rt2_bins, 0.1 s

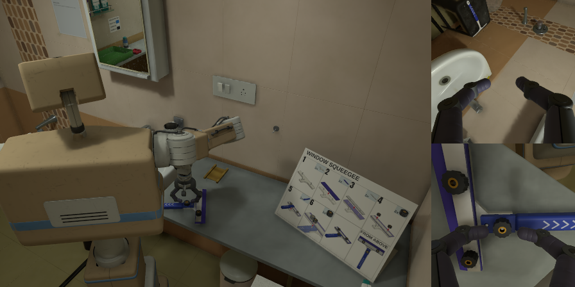R 255 -280 30, 0 0 -100, 14 99 0, 36, tips 0 -27 130, 0 26 131. L 452 287 270, 86 9 -51, 42 46 78, 35, tips 0 26 146, 0 -25 146. Base. Camera -799 -300 1076, 82 -9 -57, -11 -99 -1

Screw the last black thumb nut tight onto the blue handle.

0 128 128 144 128 128 128 182 128 128 128 128 128 128 128 128 128 128 128 128 184 128 128 128 128 128 128 128 128 128
